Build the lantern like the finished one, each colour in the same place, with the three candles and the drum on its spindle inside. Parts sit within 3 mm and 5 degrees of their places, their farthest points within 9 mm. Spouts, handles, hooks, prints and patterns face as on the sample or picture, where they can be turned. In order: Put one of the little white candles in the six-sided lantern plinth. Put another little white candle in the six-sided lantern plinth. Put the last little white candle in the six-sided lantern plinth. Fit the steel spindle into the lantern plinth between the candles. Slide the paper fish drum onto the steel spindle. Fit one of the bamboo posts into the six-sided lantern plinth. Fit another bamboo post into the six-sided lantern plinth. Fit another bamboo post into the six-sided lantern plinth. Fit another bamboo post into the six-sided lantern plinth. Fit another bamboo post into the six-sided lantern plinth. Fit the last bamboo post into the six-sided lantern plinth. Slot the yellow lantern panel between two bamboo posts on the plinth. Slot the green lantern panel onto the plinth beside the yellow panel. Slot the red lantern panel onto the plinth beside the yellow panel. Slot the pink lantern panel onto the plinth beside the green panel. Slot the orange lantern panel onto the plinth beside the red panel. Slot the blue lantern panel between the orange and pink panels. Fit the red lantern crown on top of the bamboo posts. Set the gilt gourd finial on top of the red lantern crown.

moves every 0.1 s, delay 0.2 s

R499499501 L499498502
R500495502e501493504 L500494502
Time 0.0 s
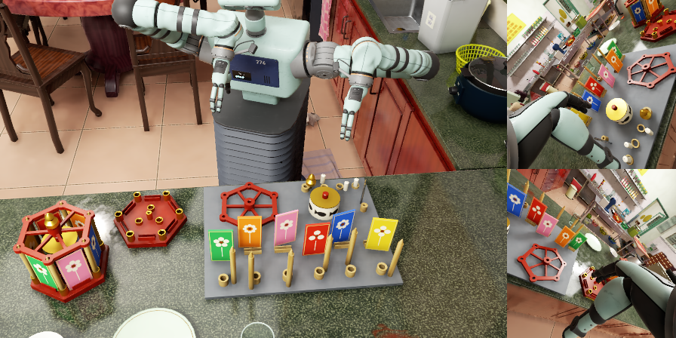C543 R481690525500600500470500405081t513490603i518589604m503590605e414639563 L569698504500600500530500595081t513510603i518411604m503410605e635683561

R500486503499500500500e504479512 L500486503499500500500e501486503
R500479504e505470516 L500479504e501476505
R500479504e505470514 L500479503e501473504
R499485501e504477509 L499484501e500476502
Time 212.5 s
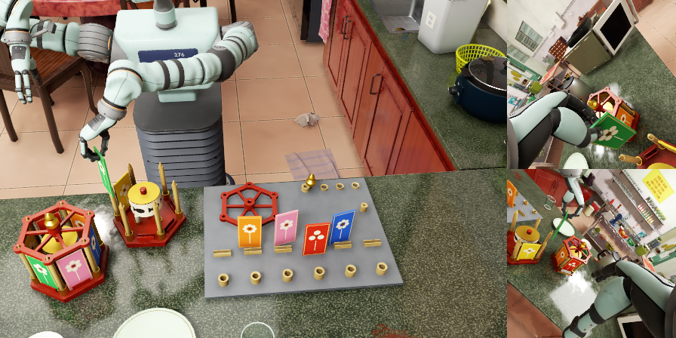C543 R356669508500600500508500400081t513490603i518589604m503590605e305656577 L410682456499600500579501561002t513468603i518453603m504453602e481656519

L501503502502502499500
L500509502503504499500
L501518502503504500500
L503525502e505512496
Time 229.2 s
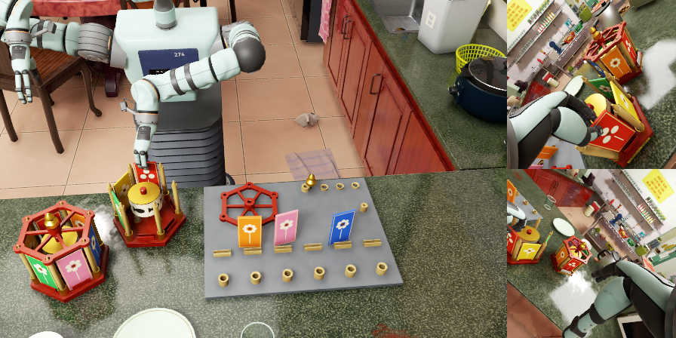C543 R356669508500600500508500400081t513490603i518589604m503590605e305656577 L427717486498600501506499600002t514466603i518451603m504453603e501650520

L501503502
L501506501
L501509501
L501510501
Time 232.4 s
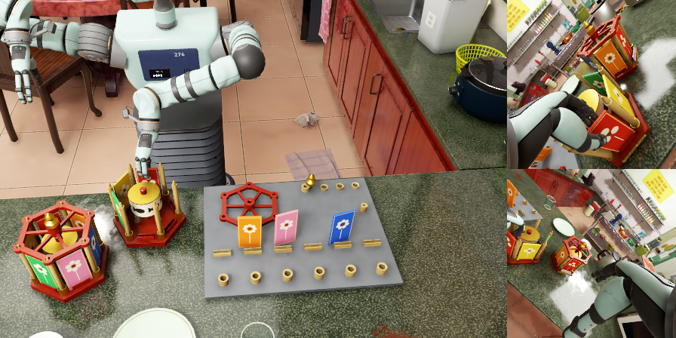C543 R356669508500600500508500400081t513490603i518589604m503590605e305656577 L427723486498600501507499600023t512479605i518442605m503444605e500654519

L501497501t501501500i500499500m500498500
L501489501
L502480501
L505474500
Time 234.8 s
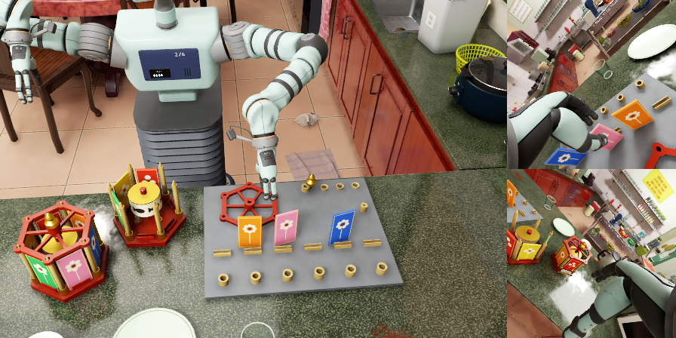C543 R357669508500600500508500400081t513490603i518589604m503590605e305656577 L515711449499600501471499596026t513480605i518441605m503441605e544658537

L517518494
L507510498
hold
hold
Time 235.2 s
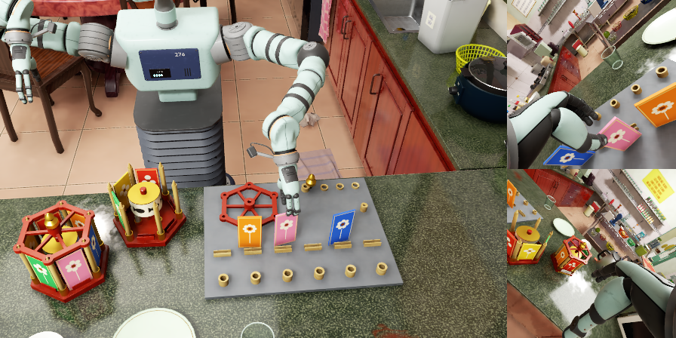C543 R357669508500600500508500400081t513490603i518589604m503590605e305656577 L525718445500600500468500595026t513480605i518441605m503441605e545663537

hold
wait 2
L499499501
hold
hold
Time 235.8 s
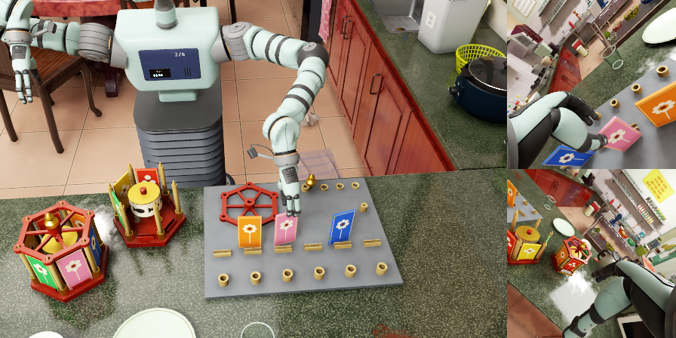C543 R357669508500600500508500400081t513490603i518589604m503590605e305656577 L524718445500600500469500595026t513480605i518441605m503441605e545663537

L500499501t500498500i500501500
L500505501
L500512501t500495499i500503500m500501500e497502497
L500513501t500497500m500502500e498505497
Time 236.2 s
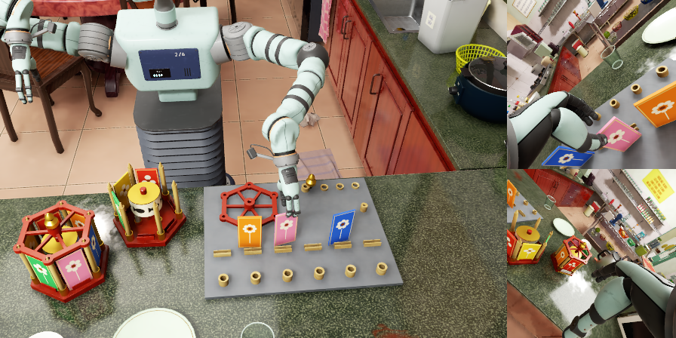C543 R357669508500600500508500400081t513490603i518589604m503590605e305656577 L524720445500600500469500595024t513478605i518442605m503441605e545664536

L500509502i500501500m500501500e499505498
L500505502t500497499i500502499m500501499
Lt500500499i500501500m500501500
Lt500497499i500503500
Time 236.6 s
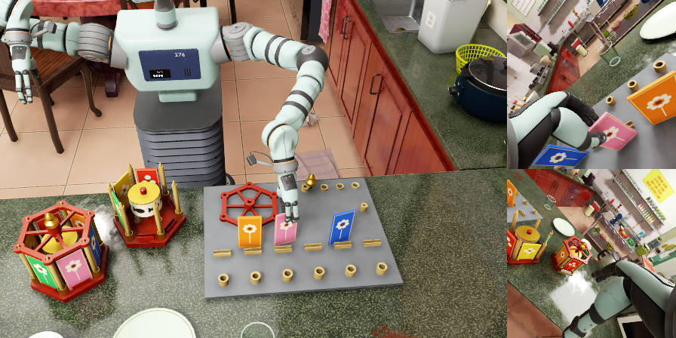C543 R357669508500600500508500400081t513490603i518589604m503590605e305656577 L524724445500600500469500595018t513475604i518444605m503443605e545665536

Lm500501500
Lt500499500i500501500m500501500
Lt500497500i500503499m500503499
Lt500497500
Li500503499m500503499
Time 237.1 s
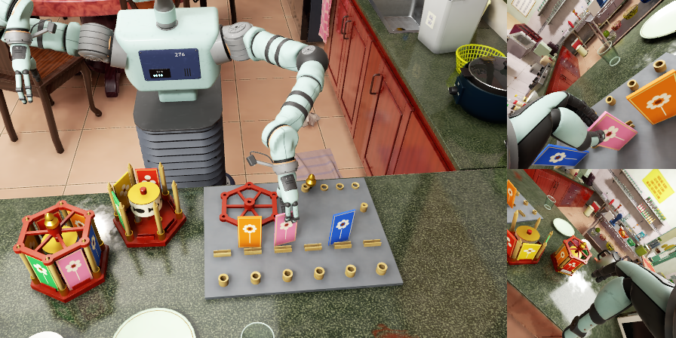C543 R357669508500600500508500400081t513490603i518589604m503590605e305656577 L524724445500600500469500595015t513473604i518447605m503445605e545665536

Lt500496499i500503499m500503499
Lt500496499i500503499
Li500503499m500503499
Lt500497500i500503499m500503499
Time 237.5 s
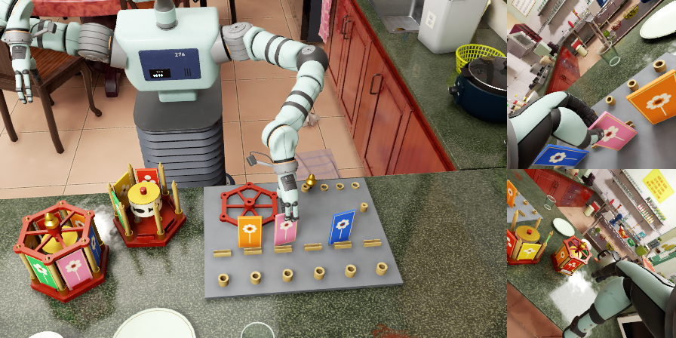C543 R357669508500600500508500400081t513490603i518589604m503590605e305656577 L524724445500600500469500595007t513469603i518451604m503448604e545665536

Lt501497500i500503499
Lt501497499m500503499
Lt501496499i500503499
hold
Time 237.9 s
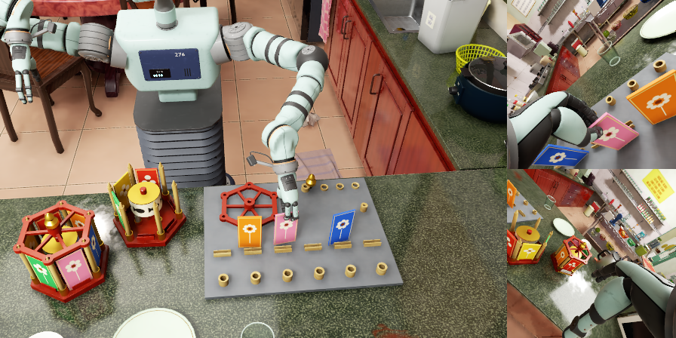C543 R357669508500600500508500400081t513490603i518589604m503590605e305656577 L524724445500600500469500595003t513467603i518452603m503451603e545665536

Lt500496499m500503499
L500497501m500502499
L500488501i500502499
L501477501
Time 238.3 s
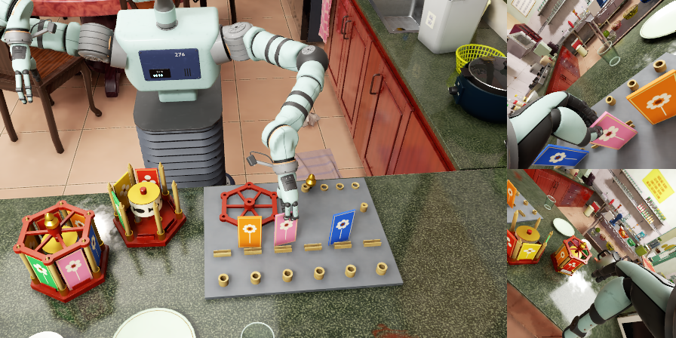C543 R357669508500600500508500400081t513490603i518589604m503590605e305656577 L524724445500600500469500595002t513467603i518453603m503452602e545665536

L501465502
L500455501
L499450501
L497450502
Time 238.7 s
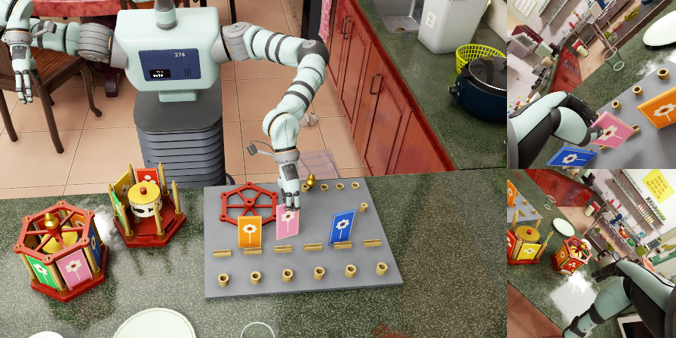C543 R357669508500600500508500400081t513490603i518589604m503590605e305656577 L524707445500600500469500595002t513467603i519452603m503452602e545659537

L489454501
L478460501500501500500
L466469501500502500500
L457478501500503500500e479487489
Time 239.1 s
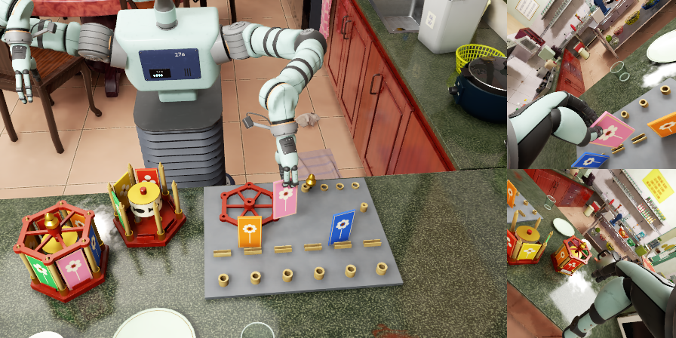C543 R357669508500600500508500400081t513490603i518589604m503590605e305656577 L517689445500600500470500595002t513467603i519452603m503452602e541652537

L453486501500503500500e476488487
L451491502500503500500
L451494502499504500500
L452495502499504500500
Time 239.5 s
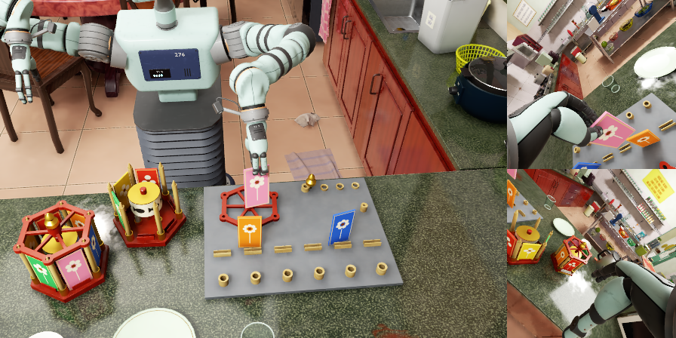C543 R356669508500600500507500400081t513490603i518589604m503590605e305657577 L499684446500600500473500596002t513467603i519452603m503452602e532646532

L452495501500504501500
L451495501500505501500
L451495502499505500500
L452494502499504500500
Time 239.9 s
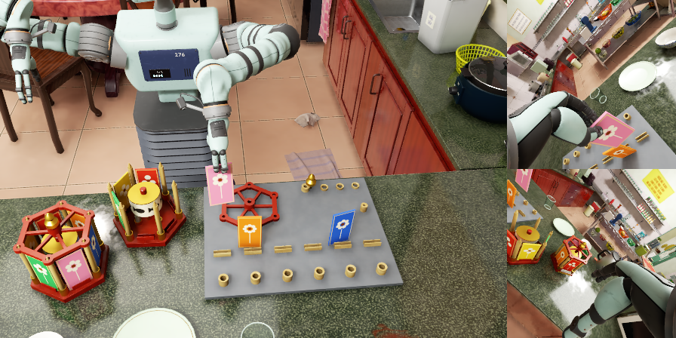C543 R356669508500600500508500400081t513490603i518589604m503590605e305656577 L476682446500600500480500598002t513467603i519452603m503452602e520645527

L452495502500504501500e463496491
L452496502500504501500e461499491
L451495502499504500500e458503491
L452496501499504500500e456505493
